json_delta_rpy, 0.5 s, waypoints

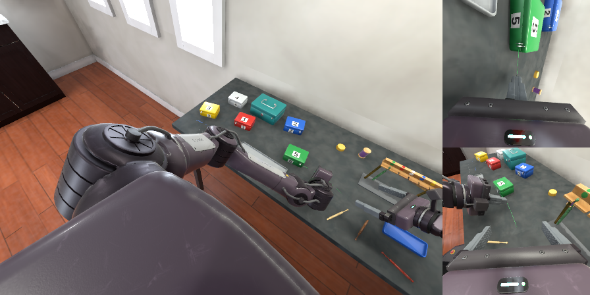R 653 -83 962, 16 80 -57, 98 -20 0, 110. L 639 88 896, 78 26 -57, 55 15 82, 0. Camera 105 56 1573, 38 46 -80, 77 -64 0

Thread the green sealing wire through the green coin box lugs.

{"right": {"position": {"x": -0.1, "y": 0.0, "z": 0.1}, "rotation": {"roll": -0.1, "pitch": 0.0, "yaw": 0.0}}, "left": {"position": {"x": -9.4, "y": 27.3, "z": 0.3}, "rotation": {"roll": -0.3, "pitch": -0.3, "yaw": 0.0}, "grip": 0.02}}
